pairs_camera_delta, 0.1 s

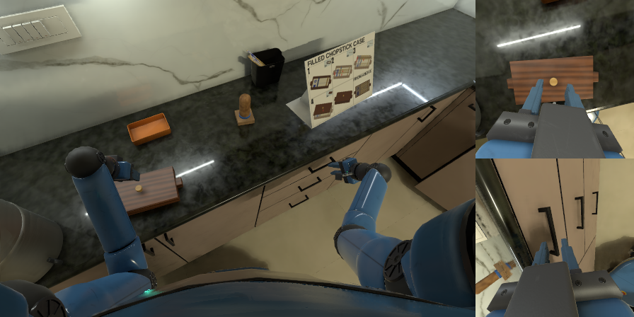R 423 45 969, -27 -4 96, 36 92 14, 27. L -363 62 729, -4 23 97, 100 -4 5, 45. Base. Head -6 57. Camera 1607, 0 -54 -84

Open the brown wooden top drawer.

R: position x=-6 y=-2 z=+22 rotation rx=+0.0 ry=-0.3 rz=+0.1 | L: position x=+0 y=+0 z=+0 | base forward=+0 left=+0 turn_left=+0.0
